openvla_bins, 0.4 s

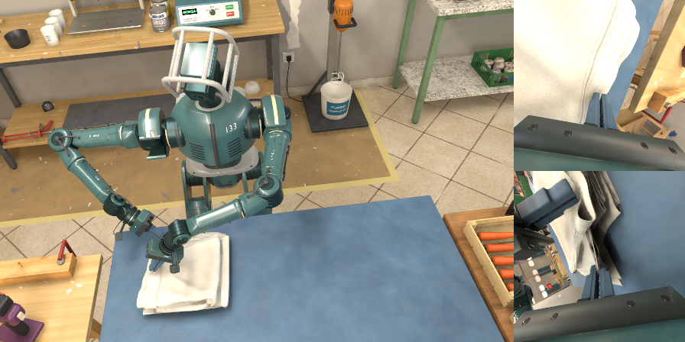R -326 238 1529, 80 58 16, -48 46 75, 4. L -344 320 1440, -52 64 57, -85 -30 -44, 2. Base. Camera 1289, -6 -70 -72

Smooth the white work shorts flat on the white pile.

128 126 125 128 128 128 46 128 128 128 128 128 128 15 128 128 128
